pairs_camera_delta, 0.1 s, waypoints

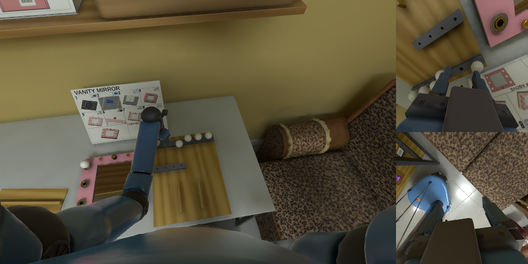R 511 493 595, 0 54 84, 90 37 -24, 94. L -177 46 891, 0 48 88, -86 -45 24, 53. Base. Camera 884, 0 -54 -84

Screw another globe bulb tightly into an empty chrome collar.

R: position x=+0 y=+0 z=+0 rotation rx=-0.1 ry=-0.1 rz=-0.5 | L: position x=+74 y=-12 z=+17 rotation rx=-2.5 ry=-0.1 rz=-0.5 | base forward=+0 left=+0 turn_left=+0.0
